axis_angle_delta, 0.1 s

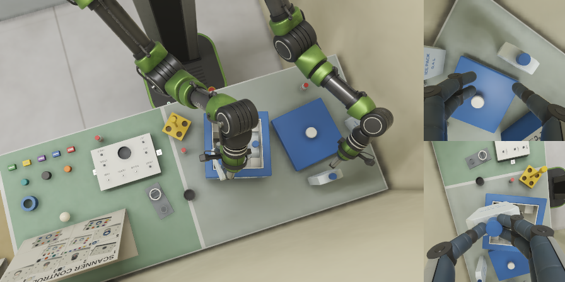R 641 9 416, -2 -17 -98, -100 9 0, 13, tips 0 -18 144, 12 12 146, -12 12 146. L 735 423 213, 15 8 -98, 47 -88 0, 51, tips 0 35 145, 12 -34 146, -12 -34 146. Base. Camera 707 -53 1350, -14 5 -99, 30 95 1

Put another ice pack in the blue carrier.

right position: 0.0 0.1 0.1; rotation: -0.91 -0.42 0.07 0.1; gripper: 0.0; thumb: 0.0 2.1 -1.0; index: 0.0 -1.6 -0.7; middle: 0.0 -1.7 -0.7
left position: 0.0 0.0 0.0; gripper: 5.2; thumb: 0.0 0.0 0.0; index: 0.0 -0.1 0.1; middle: 0.0 -0.1 0.1
base: -1.9 5.5 -4.7
